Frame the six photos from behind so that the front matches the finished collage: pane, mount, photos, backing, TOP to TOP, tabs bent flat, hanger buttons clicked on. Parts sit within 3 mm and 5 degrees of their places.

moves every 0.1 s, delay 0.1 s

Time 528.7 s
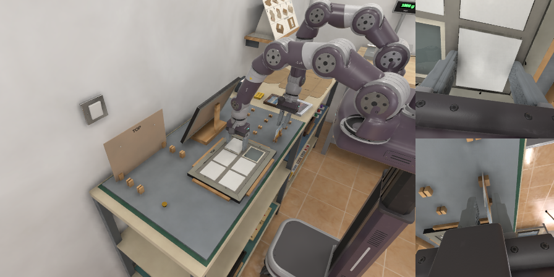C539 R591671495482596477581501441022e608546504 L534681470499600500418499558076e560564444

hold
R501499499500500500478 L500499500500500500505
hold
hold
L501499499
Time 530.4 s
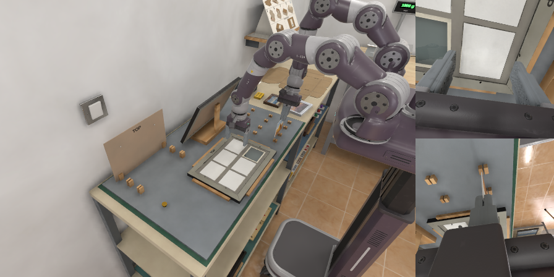C539 R591661495482596477581501441001e610538503 L534674470499600500418499558081e561558443

hold
L501499499
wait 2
R499494499500498501500 L501494499501500500512
R497489498501495502500 L502489498502501501500
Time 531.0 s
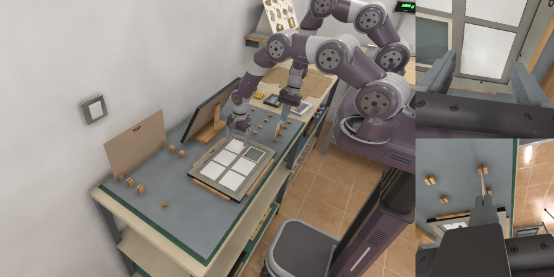C539 R591661495482596477581501441001e610537503 L534674470499600500418499558081e561558443

R495488497501490504500 L503487498502505503500
R490487496502485507500 L504487498503509505500
R485488495503479510500 L506485498506514508500
R482489493503473512500 L508482496508518511500
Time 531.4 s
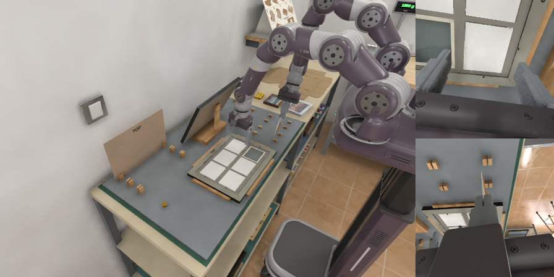C539 R588656494480595476588507454001e611533501 L535669470495600504423494563093e562552442

R480490491504469514500 L511479495510521514500
R477490490504466516500 L515478494511524517500
R477492490504464516500 L519478493509526516500
R478492490505464516500 L521479494506527512500
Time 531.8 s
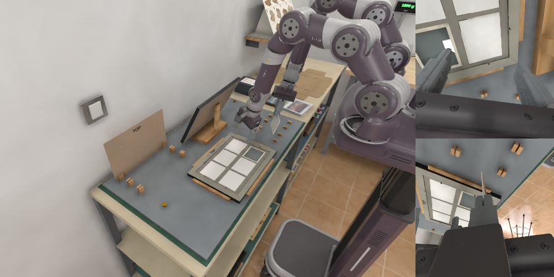C539 R578652490472591470595531505001e611533498 L541660467477594525455467583093e570538437

R478493489505464517500 L523482496507529507500e501485488
R479493488504465516500 L526485497510532503500e492490485
R481493488504467515500 L526487499515534502500e484498481
R484494489504470514500 L526489501519536503500e476508479
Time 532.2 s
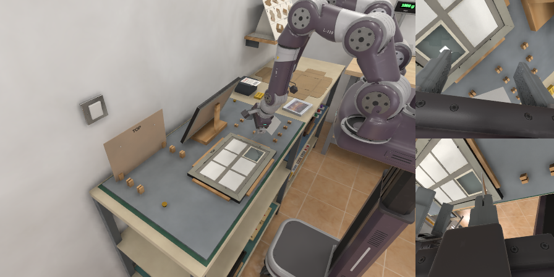C539 R569649486469587462573547549001e610534497 L550653466481588543493455589093e570534432

R488494489503476511500 L524491503522535502500
R492494491502482509500 L521493505522533501500
R496495494501487506500 L517496506520529501500
R499496496501492504500 L513499506517525500500
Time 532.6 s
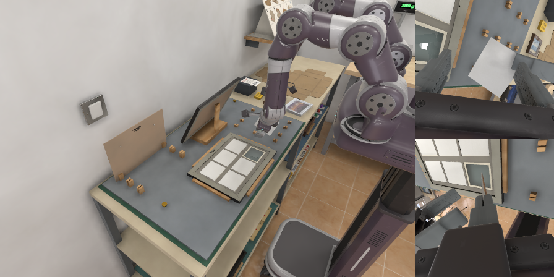C539 R564647482470584455541554574001e608536495 L560649467508571570537432564093e559539423

R500498498 L509501505513519499500
L507502505509514499500
L507505509505509499500
L508508513502504500500
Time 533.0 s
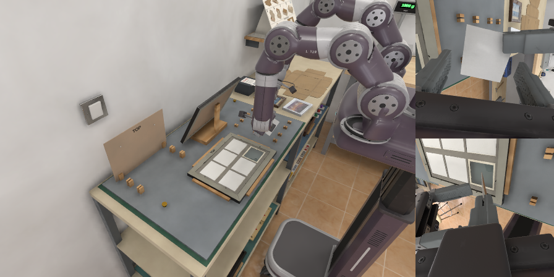C539 R563646481471584454533554577001e608536494 L564649470531555577552422535093e552548421

L507508513501501500500
L506507511
L503504506
hold
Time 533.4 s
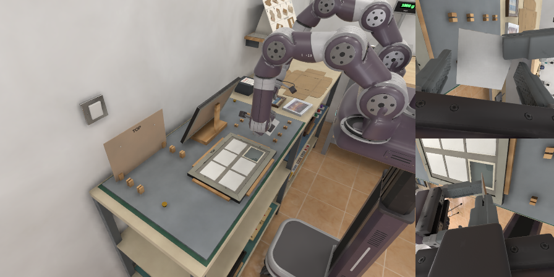C539 R563646481471584454534554577001e608536494 L567652475534554577553421532093e553553426

hold
L501499499
L501499499500500500481
hold
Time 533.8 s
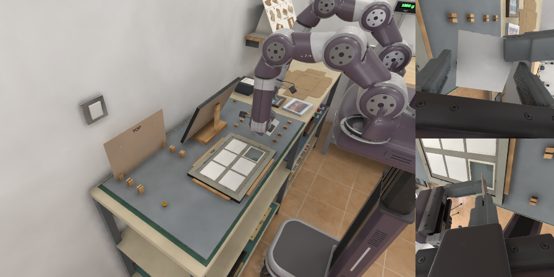C539 R563646481471584454534554577001e608536494 L567653475534554577552421532093e553553426

hold
hold
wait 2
R501499499500500500540
R501499499500500500540
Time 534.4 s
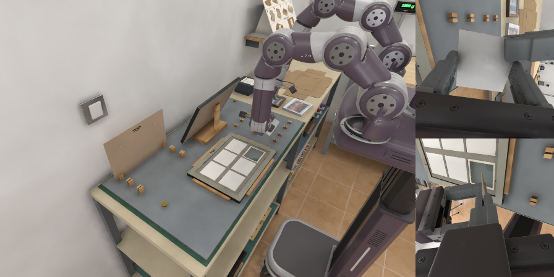C539 R563646481471584454534554577001e608536494 L567653475534554577552421532076e553553426

R501499499500500500540
R501499500500500500528
hold
hold
